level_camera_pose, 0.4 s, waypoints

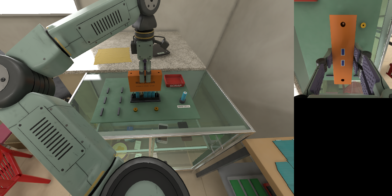R -9 274 397, 0 100 0, 5 0 -100, 39. Base. Head -3 47. Camera 433, 0 73 69, 100 0 0
R498568349500600500505500400039 B500500500 E500500

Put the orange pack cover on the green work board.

R498554353500600500505500400035 E500499
